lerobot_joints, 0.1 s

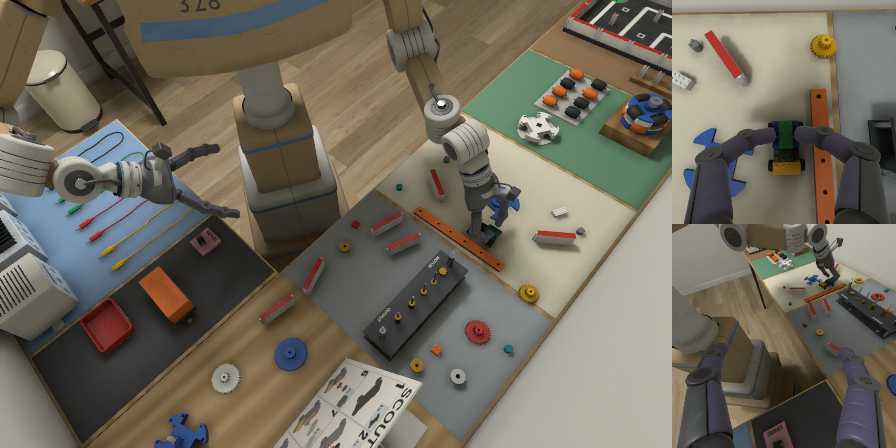R joints 38 45 -42 106 -72 16 136, 304 -117 240, -15 82 -55, 98 8 -16, 126, tips 0 -74 146, 0 74 147. L joints 9 10 -4 81 16 -63 112, 461 406 34, 43 27 -86, 54 -84 0, 19, tips 0 19 130, 0 -16 131. Torso joints 634. Base. Camera 842 12 865, -52 7 -85, 26 96 -8
{"right_j1.pos": 38.4, "right_j2.pos": 44.9, "right_j3.pos": -41.7, "right_j4.pos": 106.2, "right_j5.pos": -72.5, "right_j6.pos": 15.7, "right_j7.pos": 135.7, "right_grip.pos": 100, "right_thumb_x.pos": 0.0, "right_thumb_y.pos": -74.4, "right_thumb_z.pos": 146.1, "right_index_x.pos": 0.0, "right_index_y.pos": 73.6, "right_index_z.pos": 146.7, "left_j1.pos": 8.6, "left_j2.pos": 10.3, "left_j3.pos": -4.3, "left_j4.pos": 81.3, "left_j5.pos": 16.3, "left_j6.pos": -63.5, "left_j7.pos": 111.5, "left_grip.pos": 15, "left_thumb_x.pos": 0.0, "left_thumb_y.pos": 19.1, "left_thumb_z.pos": 129.9, "left_index_x.pos": 0.0, "left_index_y.pos": -16.2, "left_index_z.pos": 130.7, "t1.pos": 634.4, "forward.pos": 0.0, "left.pos": 0.0, "turn_left.pos": 0.0}

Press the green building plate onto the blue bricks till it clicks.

{"right_j1.pos": 38.4, "right_j2.pos": 44.9, "right_j3.pos": -41.8, "right_j4.pos": 106.2, "right_j5.pos": -72.5, "right_j6.pos": 15.7, "right_j7.pos": 135.7, "right_grip.pos": 100, "right_thumb_x.pos": 0.0, "right_thumb_y.pos": -74.4, "right_thumb_z.pos": 146.1, "right_index_x.pos": 0.0, "right_index_y.pos": 73.6, "right_index_z.pos": 146.8, "left_j1.pos": 8.7, "left_j2.pos": 10.4, "left_j3.pos": -4.3, "left_j4.pos": 81.6, "left_j5.pos": 16.4, "left_j6.pos": -63.8, "left_j7.pos": 111.4, "left_grip.pos": 16, "left_thumb_x.pos": 0.0, "left_thumb_y.pos": 18.5, "left_thumb_z.pos": 129.9, "left_index_x.pos": 0.0, "left_index_y.pos": -18.1, "left_index_z.pos": 130.6, "t1.pos": 634.4, "forward.pos": 0.0, "left.pos": 0.0, "turn_left.pos": 0.0}
